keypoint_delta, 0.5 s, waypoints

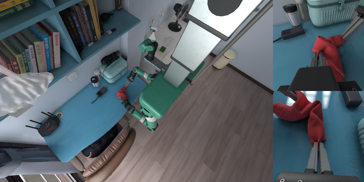R -11 1324 683, -40 82 -41, -70 1 71, 4. L -59 1291 519, -45 55 70, 84 0 54, 3. Base. Camera 2092, 8 90 43, 100 -8 0

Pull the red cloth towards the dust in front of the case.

R499490496494500505500500499 L490493498492499495499498500 B500500500
